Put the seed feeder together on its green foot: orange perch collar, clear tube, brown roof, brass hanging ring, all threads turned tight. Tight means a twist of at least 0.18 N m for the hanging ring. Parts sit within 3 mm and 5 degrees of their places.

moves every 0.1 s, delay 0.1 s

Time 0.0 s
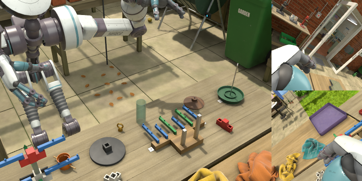C537 R419656463582551526507536407119t521486652i530630654m506630655e288697459 L541646590541533415411496455119t521513652i530370654m506370654e502714699

hold
Li499500500m500502500
Li497500500m500524498
Li494500500m500554482
Li493500499m502566454
Lm503547449
Lm502520464
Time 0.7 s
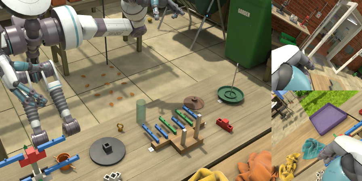C537 R419656463582551526507536407119t521486652i530630654m506630655e288697459 L541646590541533415411495455089t521514652i523373654m507436622e502714699

hold
Lm500502492
Li499501500m500500494
L500502495500501500500t500497501i499504501
L500506486501503500500t500493501i500507500
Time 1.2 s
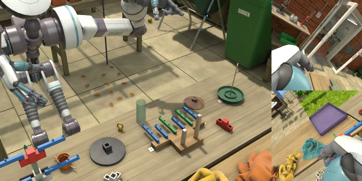C537 R419656463582551526507536407119t521486652i530630654m506630655e288697459 L541646590541533415411495455082t521514652i521377655m508446594e502714699

L500510475502506499500t500490501i500507499
L499515464502509498500t500489500i500508499
L497519458503512498500t500490500i500508499
L495522454503513498500t500490500i500505500
L492524453503514498500t500494500i500505500e504487498
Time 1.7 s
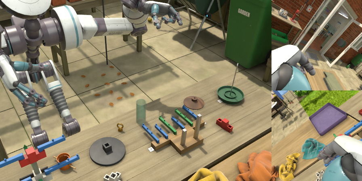C537 R419656463582551526507536407119t521486652i530630654m506630655e288697459 L540653572529536411405500469060t522498653i521390654m508446593e504710697

L489525453504514498500t500495500i500504500
L487525454504514498500t500495500
L485525455503515498500i500504500
L482526456503515498500t500490500i501510500m500500497
L480527458504515498500t500499500i500500501m501500500
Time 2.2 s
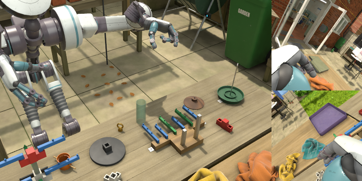C537 R419656463582551526507536407119t521486652i530630654m506630655e288697459 L532667547507542410400505495049t522490653i522396654m508446593e508701694

L478527459504515498500i500497500m500500501
L476528460503515498500
L474528461503515498500
L473528462504515498500
L472528464504515497500
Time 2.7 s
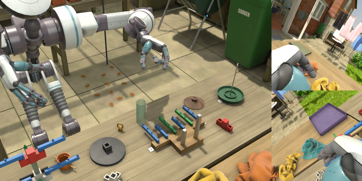C537 R419656463582551526507536407119t521486652i530630654m506630655e288697460 L518682525484549414403508523048t522489653i522395655m508446593e515688686

L470528465504515497500
L469528465504515498500
L468528466504515498500e515467467
L467528467504515498500e513468462
L465530468504515498500e512468457
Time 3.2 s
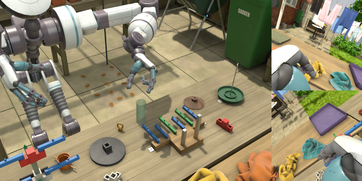C537 R419656463582551526507536407119t521486652i530630654m506630655e288697459 L501697506465556425413510549049t522489653i522395654m508446593e523670670

L464528469504515498500e511471455
L464528470504515498500
L463528471504515498500
L463528471504514498500
L462528472504514498500
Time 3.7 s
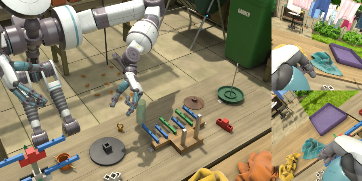C537 R419656463582551526507536407119t521486652i530630654m506630655e288697460 L480713490448563443431508572049t522489653i522395654m508446593e527656643

L461528473503514498500
L461528474503514498500
L460528474504514498500
L460527474504514498500
L459527475503513498500
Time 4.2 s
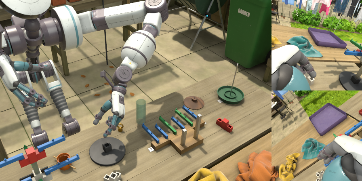C537 R419656463582551526507536407119t521486652i530630654m506630655e288697460 L458729476438569463452504588049t522489653i522395654m508446593e526651612

L461526478503512498500
L465524481503512498500
L472518485502509498500
L480513489502506499500
L489507494501503500500
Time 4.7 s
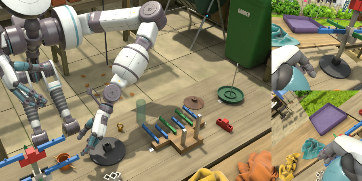C537 R419656463582551526507536407119t521486652i530630654m506630655e288697460 L439742467435573480472501596049t522489653i522395654m508446593e520649588

L496502498500501500500
hold
hold
L499501500
L494505499
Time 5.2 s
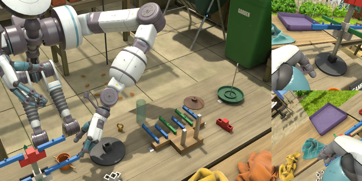C537 R419656463582551526507536407119t521486652i530630654m506630655e288697460 L438743466434573482473500596049t522489653i522395654m508446593e520650586

L488511497
L481518496
L477521495499501500500t500497500i500502500
L476522494t500494500i500505500e499528484
Re501500500 L479520495i500505500e497526484
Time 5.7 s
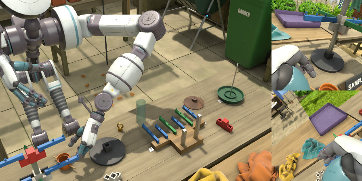C537 R419656463582551526507536407119t521486652i530630654m506630655e288697459 L429751464434573482474501597047t522488653i522396654m508446593e519662579

L483516496t500495500i500505500e499523490
L488511497t500496500i500505500e499519493
L493507499t500496500i500505500
Lt500496500i500505500
Lt500496500i500505500
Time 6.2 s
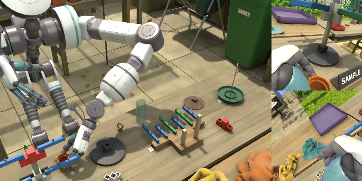C537 R419656463582551526507536407119t521486652i530630654m506630655e288697460 L422758462434573482474501597035t522481653i522404655m508446593e519670576

Li499500500
Lt500495499i500505499m500500499
Lt500489498i501512498m500501496
Lt501484497i502518497
Lt501484498m500500496
L500498500t501483497i502518497m500500496
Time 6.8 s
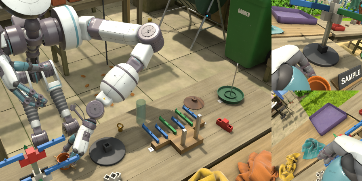C537 R419656463582551526507536407119t521486652i530630654m506630655e288697460 L422758462434573482474501597031t521478653i522407654m508446589e519670576

L500490500500498500500m501500496
L501480501500496500500t501482497m501500496
L505468503500493500500
L509459507501490500500m500500496
L517456512501488500500
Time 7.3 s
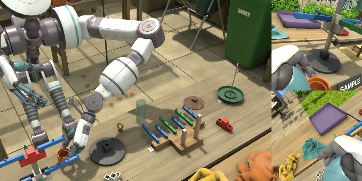C537 R419656463582551526507536407119t521486652i530630654m506630655e288697460 L424745463436573475464500593031t521478653i522407654m509446583e520662581

L526457517500486500500m500500497
L533462521500486500500m500499498
L537468524500487500500
L540473525500487499500m500498498
L542477526501487499500
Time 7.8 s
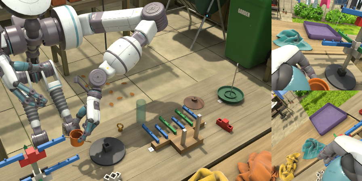C537 R419656463582551526507536407119t521486652i530630654m506630655e288697460 L443725474445573459441501581032t521478653i522407654m509445579e525652604

L544481526501488500500
L545484527500489500500
L546487527500489500500
L546489528501488500500
L547490527501489500500
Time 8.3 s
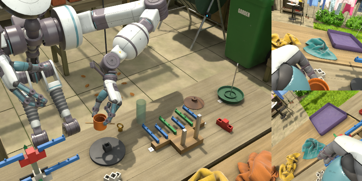C537 R419656463582551526507536407119t521486652i530630654m506630655e288697460 L468716488455573448425500566032t521478653i522407654m509444578e528653632

L546491527501489499500
L546491527500489499500
L546491527500489500500
L547490527501489500500
L547491527501489499500
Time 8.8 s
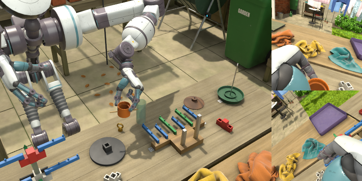C537 R419656463582551526507536407119t521486652i530630654m506630655e288697460 L493711503466573440413500549032t521478653i522407654m509444578e526661657

L546491527500489499500
L545490527500489500500
L546490526501489500500
L546491526501489500500
L546491526500489499500t502483497
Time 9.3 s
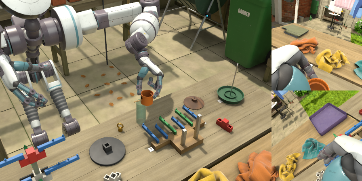C537 R419656463582551526507536407119t521486652i530630654m506630655e288697460 L519706518479573435405500530032t521478653i522407654m509444578e521675676

L546490527500488499500
L546490527501488500500
L546490526501489500500
L546490526500489499500
L546490526500489499500e494511511
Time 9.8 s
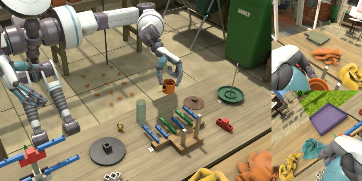C537 R419656463582551526507536407119t521486652i530630654m506630655e288697460 L545700532493573432400500510032t521478653i522407654m509444578e516686685

L546490526500488499500
L546491526501488500500
L546489525500489499500
L546490526500489499500
L546491526500488499500
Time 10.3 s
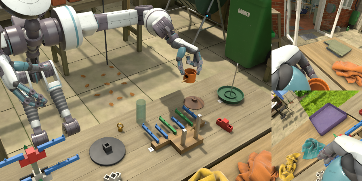C537 R419656463582551526507536407119t521486652i530630654m506630655e288697459 L571695547507573432401500489032t521478653i522407654m509444578e514690689

L547490526501488499500
L546490525501489500500
L546490525500489500500
L546490526500488499500
L546490526500488499500
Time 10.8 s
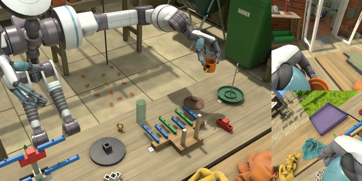C537 R419656463582551526507536407119t521486652i530630654m506630655e288697459 L597690561521573435405500469032t521478653i522407654m509444578e514689688

L546490526501488499500
L546491525501488499500
L546494525500488499500
L546500525500489499500
L541510522501490499500
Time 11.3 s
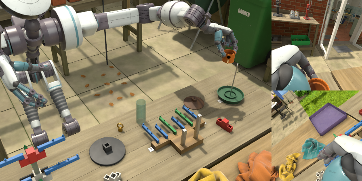C537 R419656463582551526507536407119t521486652i530630654m506630655e288697459 L622686576534573441413500450032t521478653i522407654m509444578e517684684

L534520519501491499500
L526530514500493499500
L518540509500495499500
L510548505500497499500
L504553502e499505504
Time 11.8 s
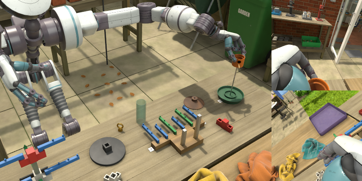C537 R419656463582551526507536407119t521486652i530630654m506630655e288697459 L636705583540574446419500441032t521478653i522407654m509444578e517684683

L500555501e498504505
L499556501
L499555501
L500553500
L500550500
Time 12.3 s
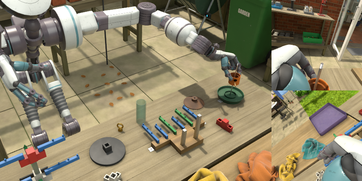C537 R419656463582551526507536407119t521486652i530630654m506630655e288697459 L636735583541573446420501441032t521478653i522407654m509444578e517685684

L499543500
L499533501
L500522501
L500511500
hold
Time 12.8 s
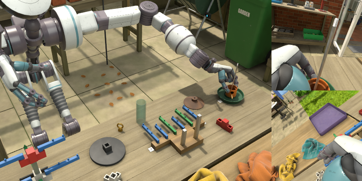C537 R419656463582551526507536407119t521486652i530630654m506630655e288697459 L636750583541573445420501441032t522478653i522407654m509444578e519683681

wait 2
L500501500
L500501502502500499500
L500500504504500498500
hold
L500501501
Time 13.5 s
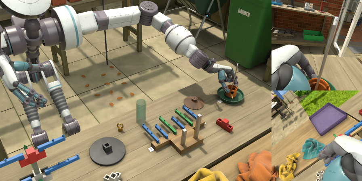C537 R419656463582551526507536407119t521486652i530630654m506630655e288697459 L636750584542574448420504441032t523478653i522407654m509444578e518684681

L500502500
L500503500
L500504500
L500504500
L500503500
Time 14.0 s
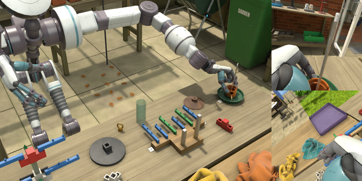C537 R419656463582551526507536407119t521486652i530630654m506630655e288697459 L636752584542574448420504441032t522478653i522407654m509444578e519683680

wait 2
Lt500491499i501510499
Lt500499500i500501500
Lt500501500i500499500
L500500500
Lt500501500
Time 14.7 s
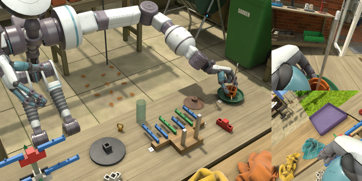C537 R419656463582551526507536407119t521486652i530630654m506630655e288697460 L636752584542574448420504441035t523479653i521405654m509444578e519683680

L499499501i500499500
L496495505t500504500i500496500
L493489510t499508500i500491500m500501506
L491486512t499506500i500493500m500501507
L490486511t499500500i500499500m500500507e489513518
